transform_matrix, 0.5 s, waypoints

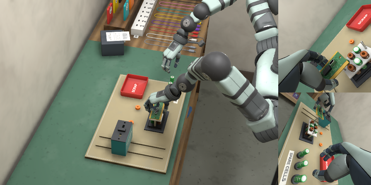R 463 -198 999, 0 0 -100, 58 81 -1, 34, tips 12 16 104, 20 63 105, 5 62 105, -8 34 55. L 473 62 986, 3 -1 -100, -100 -1 -3, 42, tips 13 -10 104, 20 -65 105, 5 -65 105, -9 -35 49. Base. Camera 265 1357 2236, 16 -73 -66, -97 -23 2
right matrix: -0.815 0.580 -0.003 0.463 0.580 0.815 -0.004 -0.198 0.000 -0.005 -1.000 0.999; gripper: 0.034; thumb: 0.012 0.016 0.104; index: 0.020 0.063 0.105; middle: 0.005 0.062 0.105; ring: -0.008 0.034 0.055
left matrix: 0.006 -1.000 0.027 0.473 -1.000 -0.006 -0.008 0.062 0.008 -0.026 -1.000 0.986; gripper: 0.042; thumb: 0.013 -0.010 0.104; index: 0.020 -0.065 0.105; middle: 0.005 -0.065 0.105; ring: -0.009 -0.035 0.049
base: 0.000 0.000 0.000

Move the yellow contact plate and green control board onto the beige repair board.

right matrix: -0.815 0.580 -0.002 0.462 0.580 0.815 -0.005 -0.197 -0.001 -0.005 -1.000 1.000; index: 0.020 0.062 0.105
left matrix: -0.002 -1.000 0.025 0.462 -1.000 0.002 -0.007 0.165 0.007 -0.025 -1.000 0.956; gripper: 0.027; thumb: 0.013 -0.017 0.104; index: 0.020 -0.062 0.105; middle: 0.005 -0.061 0.104; ring: -0.009 -0.034 0.049
